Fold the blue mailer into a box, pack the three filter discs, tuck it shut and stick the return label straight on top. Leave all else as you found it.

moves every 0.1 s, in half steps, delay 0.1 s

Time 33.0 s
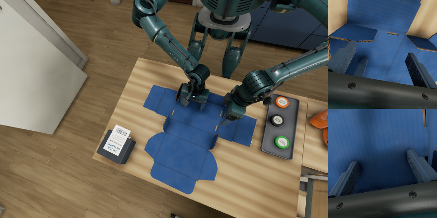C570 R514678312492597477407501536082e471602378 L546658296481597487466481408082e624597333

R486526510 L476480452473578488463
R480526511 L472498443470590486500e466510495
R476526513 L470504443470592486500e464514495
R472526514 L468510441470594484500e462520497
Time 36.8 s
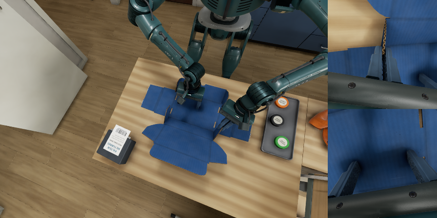C570 R510678315493597478406501533082e467602380 L542665285464587466421490560004e630605333

L511550534499510480500
R490522499 L507548521
R492498499 L502540512506506489500
R494470501
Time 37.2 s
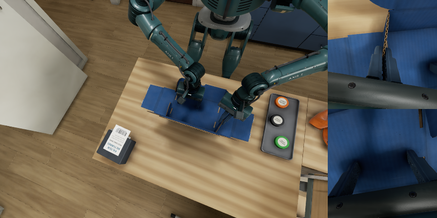C570 R510678315493597478406501533082e467602380 L545669290468588464422498562003e631606333

R498442500
R502432500500508500528e503460508
R504432501503538492500e509460505
R502436502506572483500e507468505
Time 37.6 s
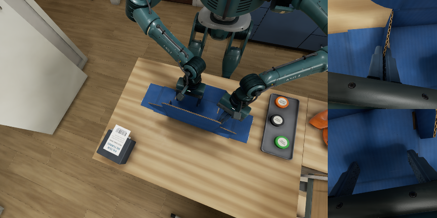C570 R509668315492597479407501536087e466597382 L544670290470588465423499563002e630606333

R495440509507592477500e499472510
R487446520505598477500e485474520
R475466535505600477500e465480533
R465488548508600475500e451488544 L501520504503498492500
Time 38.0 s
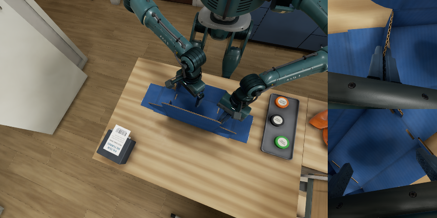C570 R509654318497599487446510584110e466590384 L544670290470588465423499563002e630606333

R460502553508600475500e444494551 L495518507503480492500e472494496
R460512551507596477500e444500553 L486518512505462495500e452490495
R470530538506572483500e458508539 L482518514505452495500
R481546523503542490500e475514521 L482518512505454495500
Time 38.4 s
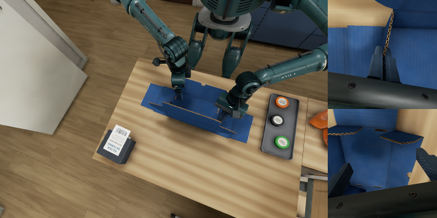C570 R501653329508599490518509598110e454588395 L542671292476589461414499551002e626604332

R493534509503518496500 L489518507505472497500
R498512502 L497518504504490499500
R500502498
R500502498500500500500
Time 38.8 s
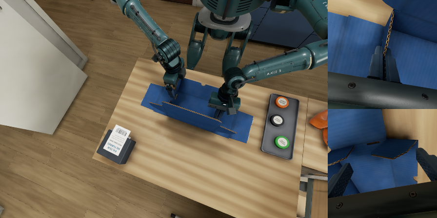C570 R498659332511599490538505592110e451590397 L540671293486589456405500531002e618603332

hold
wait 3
R499502496
hold
hold
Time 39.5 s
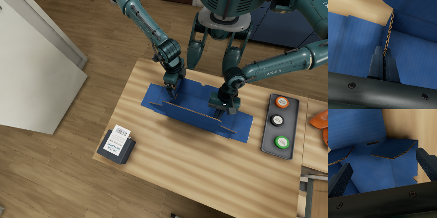C570 R498659332511599490538505592110e451590397 L540671293486589456405500531002e618603332

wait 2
R500500498e500506502 L502516500e498512500
Re499514504 Le498518500
R498500498e501518506 Le500522502
Re501516506 Le500524502
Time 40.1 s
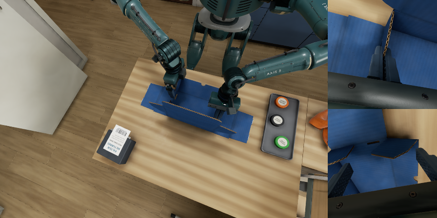C570 R498659332511599490538505592110e451592398 L540671293486589456405500531002e619604332

R498502498e501514504 L502518500e500522500
Re500510502 Le498516500
hold
hold
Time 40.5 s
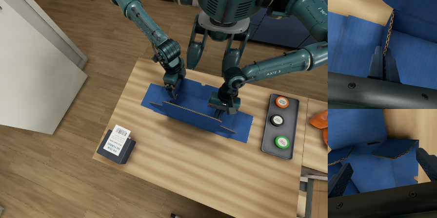C570 R498659332511599490538505592110e451595399 L540671293486588456405500531002e619607333

R494516487
R487524476
R483518465502500498500
R482506457505498497495
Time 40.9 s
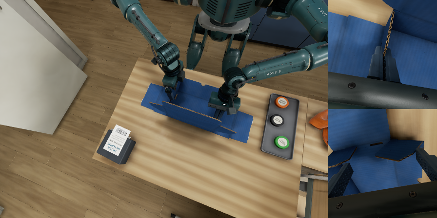C570 R497662329511599490538505592110e451597397 L540671293486589456405500531002e619607333

R479508451504498499500
R481516451502500498483 L500516502507500497500
R483524461502500500500e519514477
R488530474502500502481e514510484
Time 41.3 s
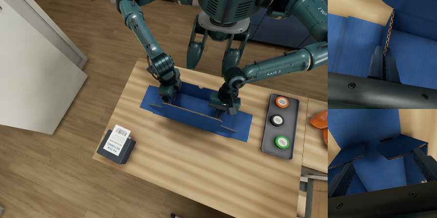C570 R494661321514599495537500593096e456600391 L540671293486589456405500531002e619607333

R492530487500500502500
R495530493500500500481 L500514500
R496530499 L497508493
R499528506 L496498487506500499518
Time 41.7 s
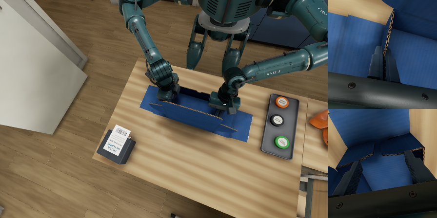C570 R492662317513599494537500593070e458601389 L540671293486589456405500530002e619607332

R501528510506498499500 L495498489504500499500
hold
hold
L500494500502500500540
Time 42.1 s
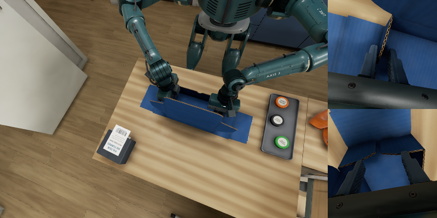C570 R492662317514599495537500593063e457601389 L539671292486590458405500531020e618607332

L504460499502500500540
L512426498500500500540
L539430493500502502540
L568460489501504504540
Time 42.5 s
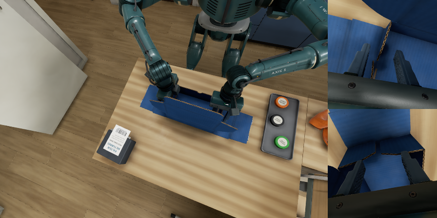C570 R492662317514599495537499593063e458601389 L541662292486590458405499531047e620604333

L585492482503504507534
L586516476503504507500e586514518
L574540464503504507500
L559560456503504505500
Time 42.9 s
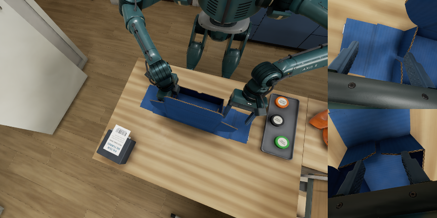C570 R492662317514599496537499593063e458601389 L558659289481590460406495534083e638604337

R499526504 L540578463501504504500
L523586477
L510574489502502502500
L500554498
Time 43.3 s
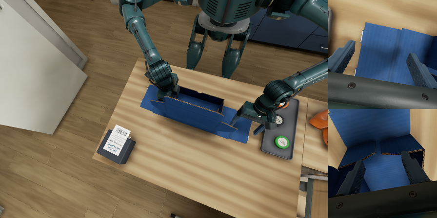C570 R492662317514599496537499593063e458601389 L567674282477589461407492536090e645613338

L496530501500500500500
hold
hold
hold
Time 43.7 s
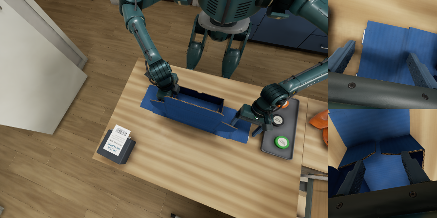C570 R492662318514599496537499593063e458601389 L568678281478589460407493537090e645615337

L483526504506500503500e485502494
L471526506504500501500
L467524507
L466520509507502509500
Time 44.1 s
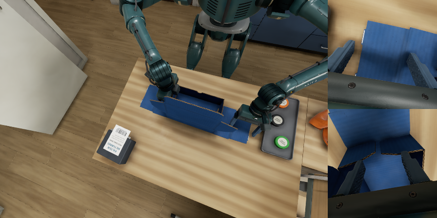C570 R492662318514599496537499593063e458601389 L567678281481589458406497535090e642613336

L477502505513502522500
L481482503519504539500
L486464500523502554500
L486452502524500560500
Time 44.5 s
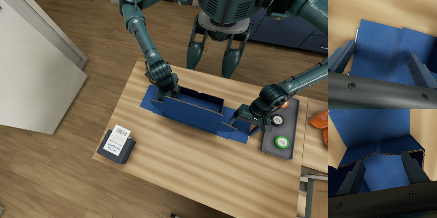C570 R492662318514599496537499593063e458601389 L565676282471589464408484534091e645615337

L483450506526500562500
L483456504526500560500
L481462503524498558500e532532519
L475464507521498551500e518534513
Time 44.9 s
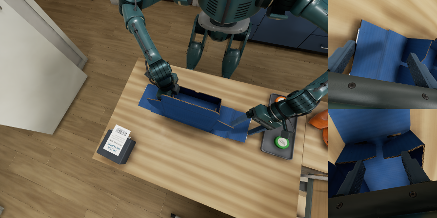C570 R492662318514599496537499593063e457601389 L564667282436574477423442528091e656622342

L460470514515500538500e505528505
L458476514509500521500e494512497
L453474516505500511500e487500492
L449470517503500507500e483492490
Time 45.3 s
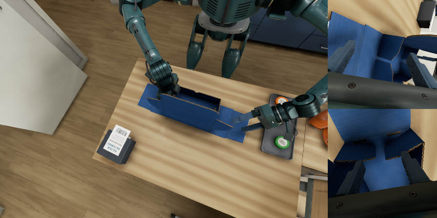C570 R492662318514599496536499593063e458601389 L557660284419556483442421520090e657627344

L449468519501500506500e480486487
L447470519503500505500e478484487
L447472519503500508500e478484487
L447476519505500511500e477496489
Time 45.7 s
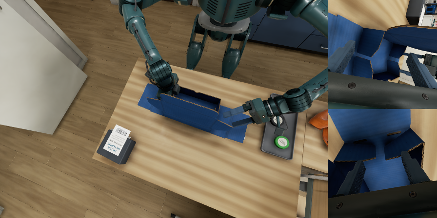C570 R492662318514599496536499593063e458601389 L546653288416552484446418518090e653624341

L451472515505500511500e479494489
L453476516505500509500e477492489
L453488518
L453508518
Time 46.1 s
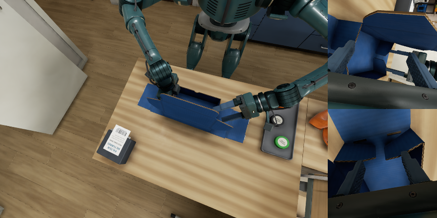C570 R492662318514599496536499593063e458601389 L536647292412546485452414516090e648622338

L464528513
L485536504500500500510
L533502484
L574458464498500498519e546492519
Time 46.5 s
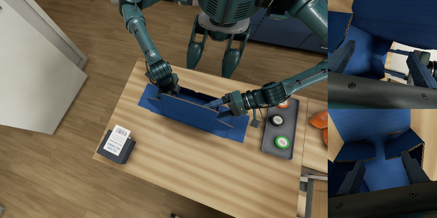C570 R492662318514599496536499593063e458601389 L529651295412546486452413516091e644623336

L591464456499500496500e551490523
L586496462499500496500
L579538467
L567560471500500498500
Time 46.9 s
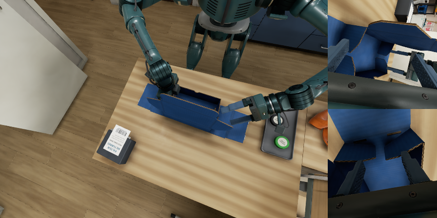C570 R492662318514599496536499593063e458601389 L546646288413547485450415517110e654623341

L539546483
hold
L498504498
hold
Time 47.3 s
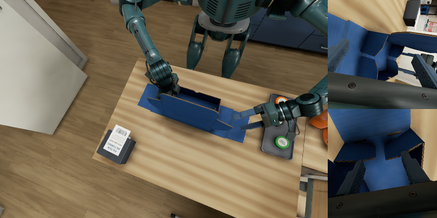C570 R492662318514599496536499593063e458601389 L556654285414548485450415517110e658628344

R498524502502500500504
hold
R493524503
R489526505 L498502498
